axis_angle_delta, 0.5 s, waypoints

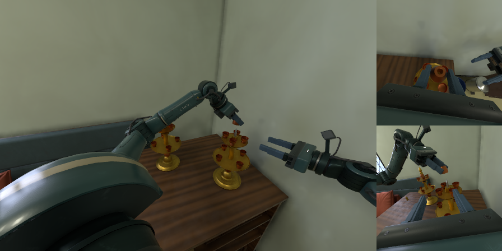R 565 160 343, 3 100 -7, 100 -3 0, 65. L 594 307 378, 63 -37 -69, -50 -87 1, 39. Base. Head 49 27. Camera 90 69 618, 59 67 -46, 75 -66 0

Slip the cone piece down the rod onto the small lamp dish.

right position: 0.0 0.0 0.0
left position: 0.5 -0.1 -0.9; rotation: -0.28 -0.13 0.95 0.9; gripper: 2.9
base: 0.0 0.0 0.0
